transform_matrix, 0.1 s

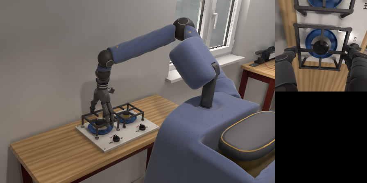R 748 -67 79, 2 3 -100, -100 -2 -2, 146, tips 0 -85 177, 15 83 178, -15 83 179. Base. Camera -396 716 871, 67 -62 -41, -66 -75 6
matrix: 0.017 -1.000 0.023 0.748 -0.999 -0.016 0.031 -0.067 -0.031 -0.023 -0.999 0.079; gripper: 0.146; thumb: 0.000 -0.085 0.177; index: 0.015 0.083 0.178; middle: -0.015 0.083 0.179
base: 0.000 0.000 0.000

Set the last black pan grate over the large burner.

matrix: 0.021 -1.000 0.022 0.748 -0.999 -0.020 0.031 -0.068 -0.031 -0.023 -0.999 0.074; gripper: 0.131; thumb: 0.000 -0.057 0.182; index: 0.015 0.061 0.183; middle: -0.015 0.062 0.183
